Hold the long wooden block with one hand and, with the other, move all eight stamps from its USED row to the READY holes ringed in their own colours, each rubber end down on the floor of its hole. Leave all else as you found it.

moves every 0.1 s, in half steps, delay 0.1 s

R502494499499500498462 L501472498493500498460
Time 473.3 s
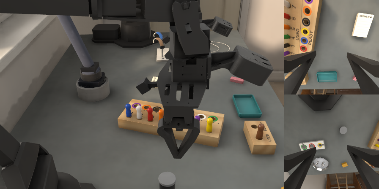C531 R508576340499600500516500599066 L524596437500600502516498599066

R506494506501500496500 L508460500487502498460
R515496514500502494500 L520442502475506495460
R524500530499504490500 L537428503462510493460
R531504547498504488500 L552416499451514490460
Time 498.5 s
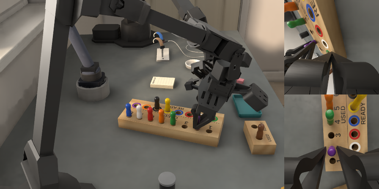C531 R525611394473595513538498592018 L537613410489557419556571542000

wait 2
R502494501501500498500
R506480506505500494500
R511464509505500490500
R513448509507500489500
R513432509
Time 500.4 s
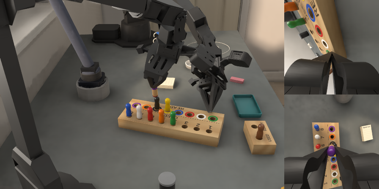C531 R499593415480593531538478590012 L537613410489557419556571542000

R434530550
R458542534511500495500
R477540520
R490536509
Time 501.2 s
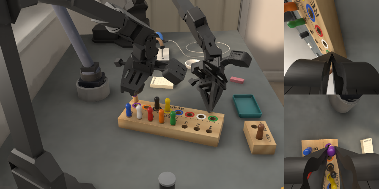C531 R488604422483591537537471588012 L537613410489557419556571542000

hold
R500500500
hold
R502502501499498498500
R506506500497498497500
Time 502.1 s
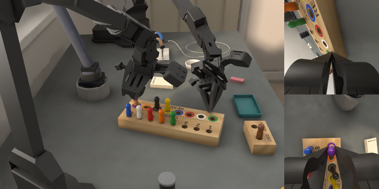C531 R488606421483592534536473589012 L537613410489557419556571542000

R503500503500498500500
R500500506501500502500
R502502506
R504504505500502500500
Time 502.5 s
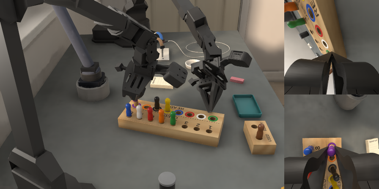C531 R488607421483593534536474590012 L537613410489557419556571542000

hold
hold
hold
R505496509490500503500
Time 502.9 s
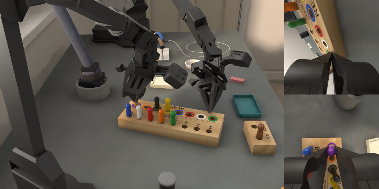C531 R489607421483593534536474590012 L537613410489557419556571542000

R507494515481498506500
R507496517474498510500
R508500519471496509500
R505504517473498508500
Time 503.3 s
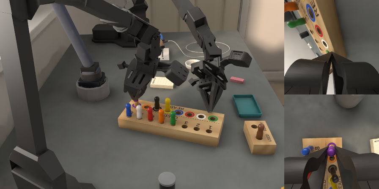C531 R489608422478595524537485592012 L537613410489557419556571542000

R505512515475498508500
R502520508483498505500
R501524502491498505500
R501518502
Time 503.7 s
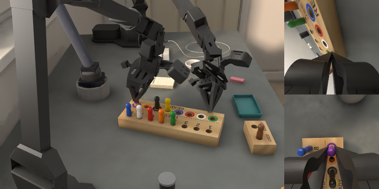C531 R489611423474596511537499593012 L537613410489557419556571542000

R501510502
R501506502500500500500
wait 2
R502494506502500499516
R505486509505500496500
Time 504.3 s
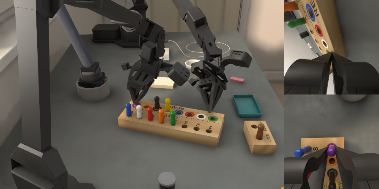C531 R489612423473596511536500593012 L537613410489557419556571542000

R505480509
R505476511507500496500
R505454511509500495500
R507424510511500495500
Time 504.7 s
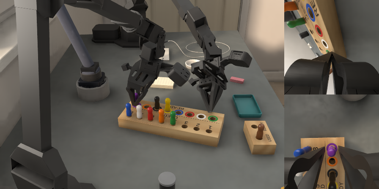C531 R489612423473596510536500593028 L537613410489557419556571542000

R511390503
R521370487
R544390453509500495500
R565424419505502496500
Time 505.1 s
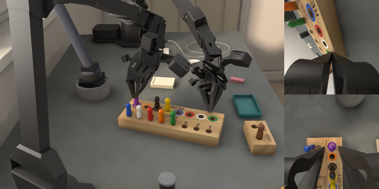C531 R490602422473596511536499593028 L537613410489557419556571542000

R584456397505504494500
R586484392505508494500
R567522417503508497500
R541556450500506500500
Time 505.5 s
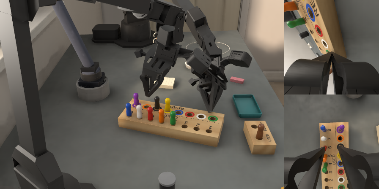C531 R500598410473596512537499593028 L537613410489557419556571542000

R521568479
R508570491
R503554497
R502538499
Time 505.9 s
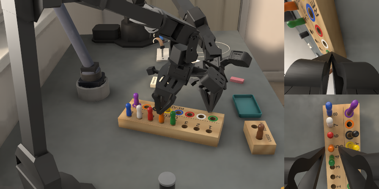C531 R505606403473596512539499592028 L537613410489557419556571542000

hold
hold
R502504499
hold
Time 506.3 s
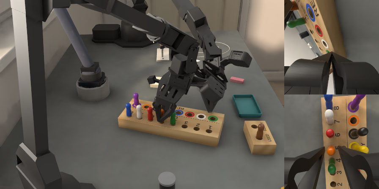C531 R505611403473596512539499592028 L537613410489557419556571542000

R502500499502502499472
hold
hold
R501498502
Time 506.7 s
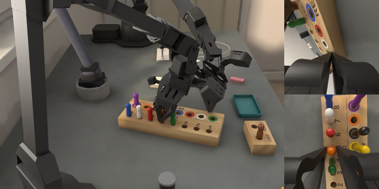C531 R505612403473596512539499592013 L537613410489557419556571542000

R503496503
R506484506505500496500
R510468512506500494500
R510454512508498491500
R509438510
R509420508
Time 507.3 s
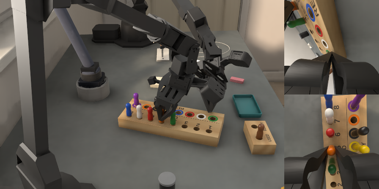C531 R505611403473595512539499592012 L537613410489557419556571542000

R507404508
R500386515514500490500
R491376524519498488500
R470394553531500484500
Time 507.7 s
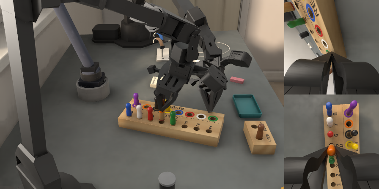C531 R505602403474596513539498592012 L537613410489557419556571542000

R453426579540502481500
R447468594546502480500
R452504588545504482500
R467534562
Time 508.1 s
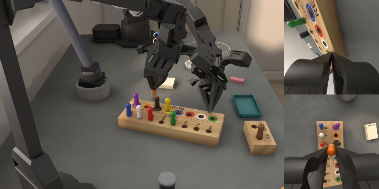C531 R500593412480594527538482591012 L537613410489557419556571542000

R482550537517502493500
R493548517
R496546507
R498532501498500501500
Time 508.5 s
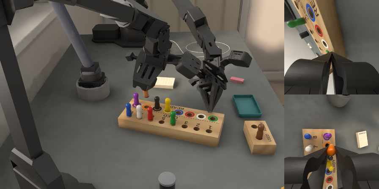C531 R496600420485591539538469587012 L537613410489557419556571542000

R497522497496498501500
hold
hold
hold
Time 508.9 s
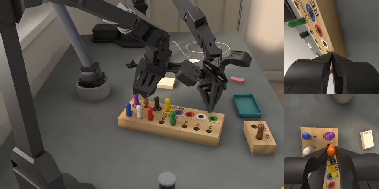C531 R496604420484592537538471588012 L537613410489557419556571542000

hold
R502504499
R506506500498498499500
R506510500
R506508500
